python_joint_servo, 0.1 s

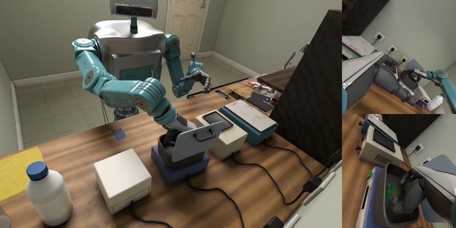R joints 99 10 -38 36 65 -79 -38, 735 -132 979, 8 1 -100, 59 80 5, 26, tips 17 18 107, 17 76 108, 6 43 74. L joints 28 12 -5 140 37 -59 84, 515 92 1050, 31 -95 1, -95 -31 -4, 96, tips 15 12 123, 21 -106 124, 4 -106 125. Torso joints 185. Camera 1024 -445 1433, -61 51 -61, 57 81 12
right.servo_j([1.734, 0.168, -0.668, 0.635, 1.138, -1.382, -0.659])
right.gripper.move(0.026)
right.move_thumb(0.017, 0.018, 0.107)
right.move_index(0.017, 0.076, 0.108)
right.move_middle(0.006, 0.043, 0.074)
left.servo_j([0.486, 0.217, -0.091, 2.441, 0.648, -1.023, 1.459])
left.gripper.move(0.096)
left.move_thumb(0.015, 0.012, 0.123)
left.move_index(0.021, -0.106, 0.124)
left.move_middle(0.004, -0.106, 0.125)
torso.move(0.185)

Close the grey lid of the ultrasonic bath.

right.servo_j([1.659, 0.260, -0.647, 0.920, 1.120, -1.366, -0.559])
